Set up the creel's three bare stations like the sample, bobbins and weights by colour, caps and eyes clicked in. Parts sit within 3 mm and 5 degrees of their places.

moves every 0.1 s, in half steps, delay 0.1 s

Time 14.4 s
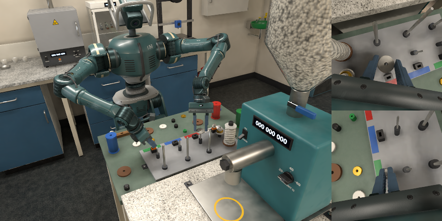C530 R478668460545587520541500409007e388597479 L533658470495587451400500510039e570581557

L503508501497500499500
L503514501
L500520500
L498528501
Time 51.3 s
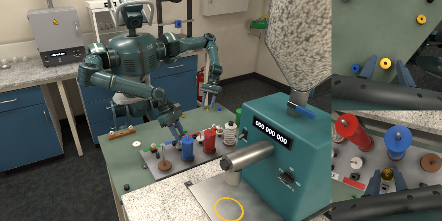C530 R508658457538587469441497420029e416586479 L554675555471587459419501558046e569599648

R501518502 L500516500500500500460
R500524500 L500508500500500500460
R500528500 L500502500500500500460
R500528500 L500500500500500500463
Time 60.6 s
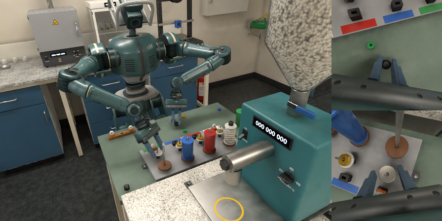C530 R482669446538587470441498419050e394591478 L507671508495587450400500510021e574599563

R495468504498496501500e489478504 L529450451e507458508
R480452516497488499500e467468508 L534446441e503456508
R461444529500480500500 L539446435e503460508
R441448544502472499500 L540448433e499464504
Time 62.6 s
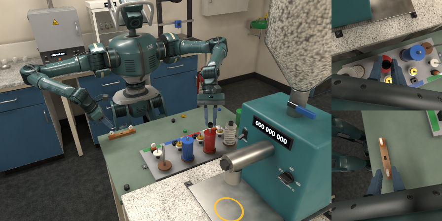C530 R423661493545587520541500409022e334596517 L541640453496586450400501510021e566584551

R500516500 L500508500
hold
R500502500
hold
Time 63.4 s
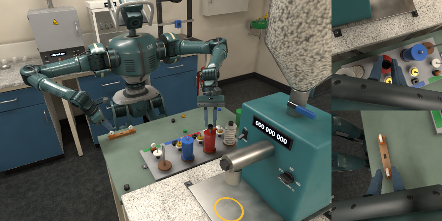C530 R423664493545587520541500409022e335596516 L541642453496586450400501510021e566585551

L500518500
L500524500
L500526500
L500526500
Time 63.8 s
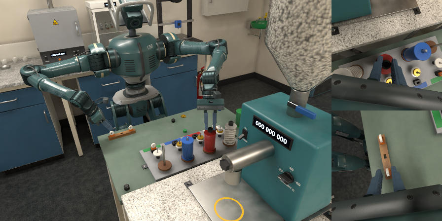C530 R423663493545587520541500409022e335596516 L541646453496586450400501510021e566587551

L501532502
R501502497 L501536502
R501504497 L503538501
R503516497 L503540501506500500500
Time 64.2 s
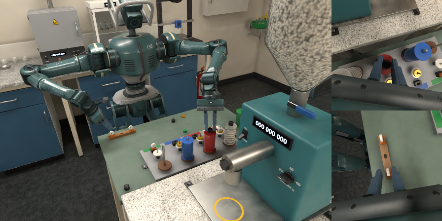C530 R423663493545587520541500409022e335596516 L541646453496585448400501510021e566588551

R504528499 L503538501
R504534499 L503528501
R504530499 L501516502
R504524499 L501504502
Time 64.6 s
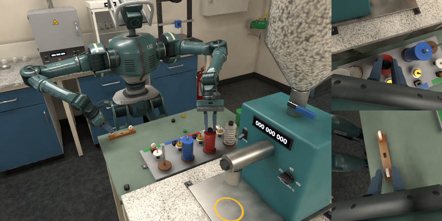C530 R423670493545587520541500409022e336597514 L541647453496586449400501510021e566588551

R502514499500500500478 L501496502
R500506500 L501492502
hold
L502490499
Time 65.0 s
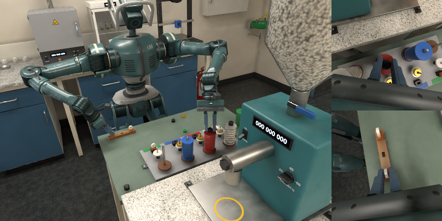C530 R423672493545587520541500409007e336597514 L541647453496587450400501510021e566588551

hold
hold
R500486500 L501490502498500501513
R503472501
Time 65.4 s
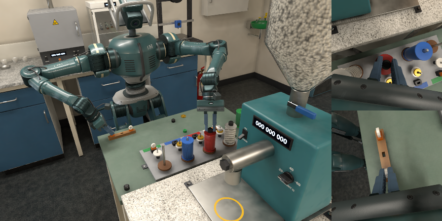C530 R423672493545587520541500409007e336597514 L541647453496587451400501510021e566588551

R510456499
R525450493 L500498500
R552450484 L502488499
R577456477e551472429 L506472504e503496501
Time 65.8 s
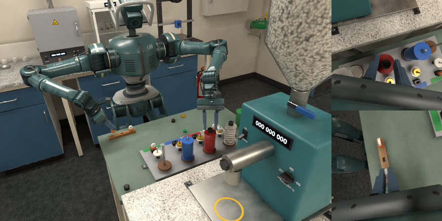C530 R427662492545587520541500409007e336596514 L541645453495586450400500510034e566587551

R592464473e571464413 L520458520e515476524
R600472471500500500500 L539456539e528468543
R604482471 L560464561500500500500
R606488471 L575480579502500499540
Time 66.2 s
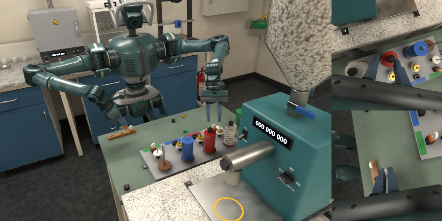C530 R446655486544587520541501409007e350590498 L547637458496586450400501510034e569583556

R606492469 L581494586
R606496469 L582502588
R606500469 L582510588
R606502469 L582516588
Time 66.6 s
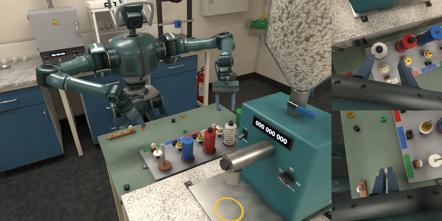C530 R468654480544588520541500409007e370587485 L563635477496587450400501510060e579583575

R606506469e606502471 L581522586
R604512469 L581526586
R596516470 L578532583
R584520474 L571538574
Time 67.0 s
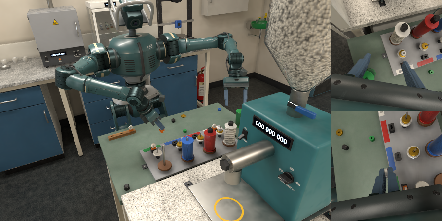C530 R490656474544588520541500409007e393588478 L580640495496587450400501510074e584588595

R563524480 L557538558
R543528485 L541538543
R520528491 L523534524
R507526495 L510532509
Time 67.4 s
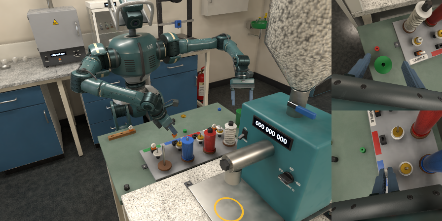C530 R503660470544588520541500409007e407592478 L590648506496587450400501510074e584592607

R499518498 L501522502
R497512499 L498514501
R498506501 L500506500
hold
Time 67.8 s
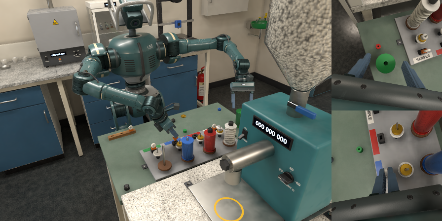C530 R503664470544588519541499409007e409595478 L591652507496587451400501510074e584594608

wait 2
R500504500
R501508502
R501514502
R500518500
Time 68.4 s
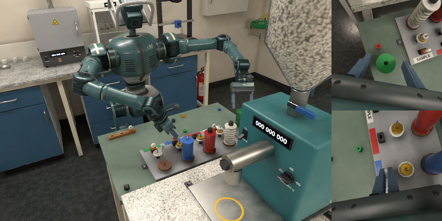C530 R503665470544588519541499409007e409596478 L591652507496587451400501510074e584594608

R500526500
R498530501
R500530500
R500534500 L499504498
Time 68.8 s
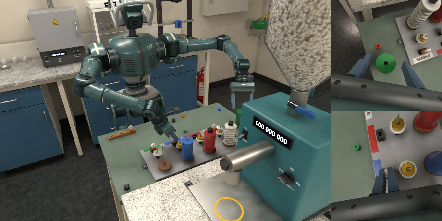C530 R503669470545587519541499409007e409598478 L591652507496587451400501510074e584594608

R500540500 L501522497e499498496
R500542500 L502542495e500500494
R500542500 L502562495
R500540500 L502576495
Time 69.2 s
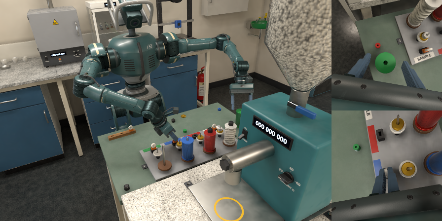C530 R503669470546587519541499409007e409599478 L591656507496587450400501510074e584593607

R500532500 L502570495
R500520500 L502552495
R500508500 L501532497
R500498500 L502520499500500500460
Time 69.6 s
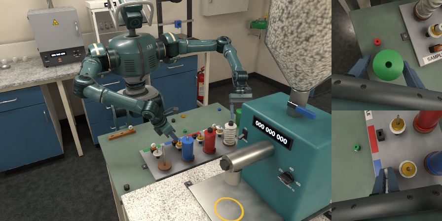C530 R503669470546587519541499409007e409599478 L591669507496587450400501510074e585596604

R500494500 L501508497500500500460
L500502500500500500460
R502492499 L498498501500500500460
Re506488500 L499498503500500500460
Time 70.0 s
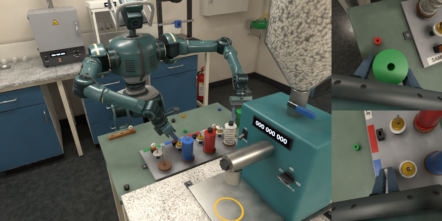C530 R503669470545587519541499409007e409598478 L591671507496587451400501510055e585597603

L500500500500500500490
L500500500500500500490
R500492500 L500500500500500500490
hold
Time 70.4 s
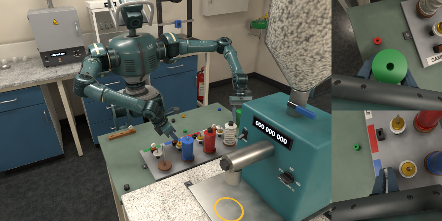C530 R503669470544588519541500409007e409597478 L591671506496587451400501510052e585597603

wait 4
L499500503
hold
hold
hold
R500492500500500500513 L501482502
L496464499
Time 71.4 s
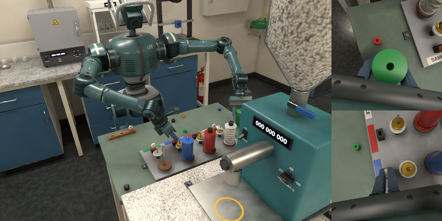C530 R503669470544588519541500409007e409597478 L591671507496587451400501510052e585597603

L482440485
R494506500 L462430471
R496496499 L442424455
R496480501 L425426444
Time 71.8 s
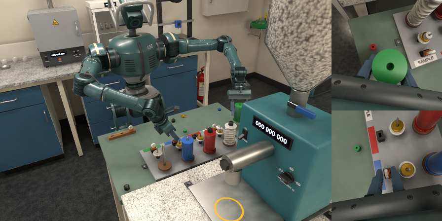C530 R503667470544587519541499409020e409597478 L586659503496587451400501510052e585594604

R488462508 L413432435e496468440
R474454516 L408440433e491466427
R450454526 L405446430e486470418
R431460537 L405454430e480474414
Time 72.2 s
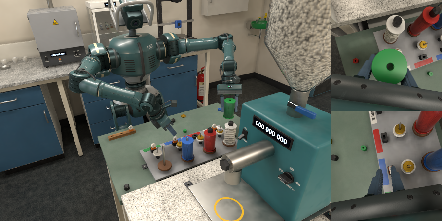C530 R499659472544588519541499409020e406592477 L568646489496587451400501510052e584589592

R419468546 L404456428498500501500e473472412
R414478550500500500503 L402460429e464468411
R412486550 L400462427
R412492550 L400466427
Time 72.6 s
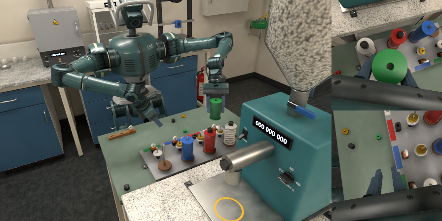C530 R482654482545587519540499408023e389585479 L548637474496587450400501510052e578583573

R410498551 L400470427
R410502551e413496537 L402472427
R410508551 L399476426
R414512550 L399478424
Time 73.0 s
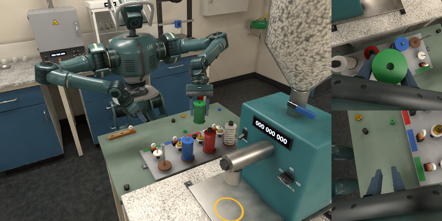C530 R464653492545587519540499408023e370584485 L528631458496587450400501510052e567579554

R422520545 L399484426
R435524538 L399486426e400496427
R455528529 L400494427
R472530516 L405502430
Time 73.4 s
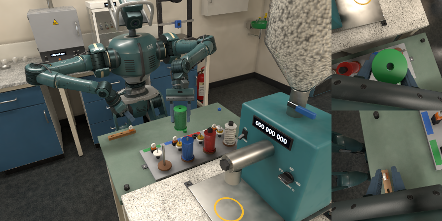C530 R449657501545587519540500408023e353588495 L506628442496587450400500510052e548578537

R486528507 L422516441
R494522502 L442526455
R501514502 L469532473
R502510499 L490532489
